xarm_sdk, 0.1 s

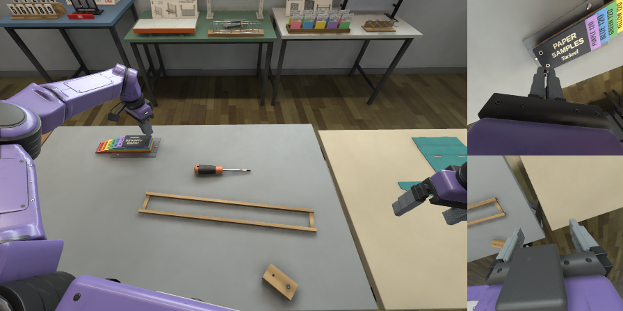R 380 -360 1019, 0 0 -100, 0 -100 0, 94. L 607 438 897, -1 0 -100, 45 89 0, 10. Base. Camera 125 14 1448, 61 12 -79, 19 -98 0
right.set_servo_cartesian([379.8, -359.7, 1019.3, -180.0, 0.0, 0.1])
right.set_gripper_position(850)
left.set_servo_cartesian([606.6, 438.5, 896.6, -179.8, -0.5, 153.0])
left.set_gripper_position(87)
base.move(0.0, 0.0, 0.0)

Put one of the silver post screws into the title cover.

right.set_servo_cartesian([379.6, -359.9, 1019.3, -180.0, 0.0, 0.1])
left.set_servo_cartesian([610.3, 442.1, 894.8, -180.0, -0.1, 154.8])
left.set_gripper_position(2)
